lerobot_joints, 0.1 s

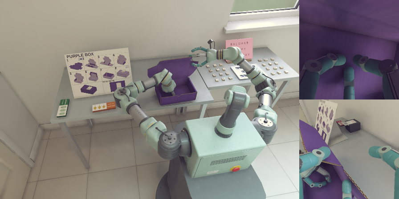R joints 80 41 -54 92 -93 56 -86, 628 -82 1045, 46 84 -28, 64 -53 -56, 77, tips 0 -44 146, 39 23 147, -45 20 146. L joints 90 33 -86 105 -126 82 5, 562 63 820, 35 -32 -88, 62 -63 47, 15, tips 0 16 146, 14 -8 146, -13 -7 146. Torso joints 185. Base. Camera -358 354 1724, 69 -10 -72, -16 -99 -2
{"right_j1.pos": 80.4, "right_j2.pos": 41.1, "right_j3.pos": -54.2, "right_j4.pos": 92.3, "right_j5.pos": -93.0, "right_j6.pos": 56.0, "right_j7.pos": -86.3, "right_grip.pos": 54, "right_thumb_x.pos": 0.0, "right_thumb_y.pos": -44.0, "right_thumb_z.pos": 146.4, "right_index_x.pos": 39.3, "right_index_y.pos": 23.0, "right_index_z.pos": 146.7, "right_middle_x.pos": -45.1, "right_middle_y.pos": 20.4, "right_middle_z.pos": 146.3, "left_j1.pos": 90.1, "left_j2.pos": 33.4, "left_j3.pos": -86.4, "left_j4.pos": 104.8, "left_j5.pos": -126.4, "left_j6.pos": 81.6, "left_j7.pos": 5.1, "left_grip.pos": 10, "left_thumb_x.pos": 0.0, "left_thumb_y.pos": 16.0, "left_thumb_z.pos": 146.4, "left_index_x.pos": 13.7, "left_index_y.pos": -7.6, "left_index_z.pos": 146.3, "left_middle_x.pos": -12.6, "left_middle_y.pos": -7.5, "left_middle_z.pos": 146.0, "t1.pos": 185.2, "forward.pos": 0.0, "left.pos": 0.0, "turn_left.pos": 0.0}

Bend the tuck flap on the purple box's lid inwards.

{"right_j1.pos": 70.5, "right_j2.pos": 43.7, "right_j3.pos": -49.9, "right_j4.pos": 101.4, "right_j5.pos": -95.5, "right_j6.pos": 41.2, "right_j7.pos": -94.5, "right_grip.pos": 52, "right_thumb_x.pos": 0.0, "right_thumb_y.pos": -45.8, "right_thumb_z.pos": 146.5, "right_index_x.pos": 40.1, "right_index_y.pos": 23.2, "right_index_z.pos": 146.1, "right_middle_x.pos": -36.6, "right_middle_y.pos": 22.0, "right_middle_z.pos": 146.5, "left_j1.pos": 89.5, "left_j2.pos": 33.1, "left_j3.pos": -86.7, "left_j4.pos": 103.6, "left_j5.pos": -125.3, "left_j6.pos": 81.5, "left_j7.pos": 3.8, "left_grip.pos": 22, "left_thumb_x.pos": 0.0, "left_thumb_y.pos": 16.6, "left_thumb_z.pos": 146.8, "left_index_x.pos": 19.4, "left_index_y.pos": -16.3, "left_index_z.pos": 149.4, "left_middle_x.pos": -24.6, "left_middle_y.pos": -17.5, "left_middle_z.pos": 151.0, "t1.pos": 184.9, "forward.pos": 0.0, "left.pos": -0.1, "turn_left.pos": 0.0}
